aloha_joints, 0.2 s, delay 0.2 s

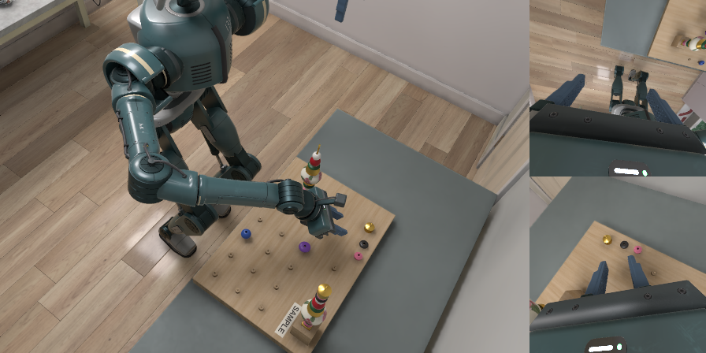R joints 98 42 -107 82 -77 35 -6, 642 -151 135, 52 48 -71, 67 -74 -1, 36. L joints 155 33 -120 79 -41 110 -139, 391 214 456, 0 0 -100, 0 -100 0, 110. Torso joints 351. Base. Camera 741 -745 1118, -28 50 -82, 82 57 7
[2.703, 0.578, -2.098, 1.386, -0.718, 1.926, -2.430, 1.00, 1.719, 0.726, -1.875, 1.436, -1.350, 0.607, -0.106, 0.33, 0.351, 0.000, 0.000, 0.000]

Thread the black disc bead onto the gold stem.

[2.703, 0.578, -2.097, 1.387, -0.717, 1.926, -2.429, 1.00, 1.511, 0.456, -1.731, 0.968, -1.177, 0.653, -0.468, 0.33, 0.351, 0.000, 0.000, 0.000]
